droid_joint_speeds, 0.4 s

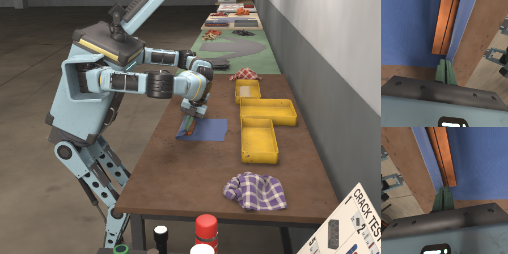R joints 119 26 -105 98 -71 83 -20, 428 -101 41, -32 0 -95, 95 -3 -32, 2. L joints 105 27 -87 99 98 -95 -16, 425 92 43, -32 0 -95, -95 -3 32, 2. Torso joints 418. Base. Camera 661 -1750 701, -12 92 -37, 99 12 -1

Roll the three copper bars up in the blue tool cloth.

[-0.06, -0.05, -0.01, -0.16, 0.02, 0.03, -0.11, 0.99, -0.04, -0.04, -0.01, -0.14, 0.00, -0.01, -0.10, 0.99, 0.000, 0.000, 0.000, 0.000]
